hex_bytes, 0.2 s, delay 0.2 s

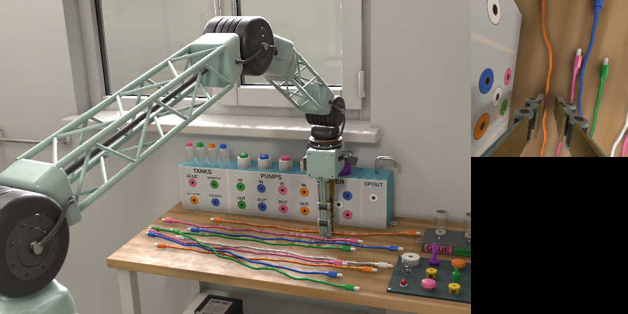R 218 734 1674, 0 100 0, -36 0 -93, 22. Camera 761, -2 29 96, 100 6 0

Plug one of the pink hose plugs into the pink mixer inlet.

9017FC7F87F680A7C3E02
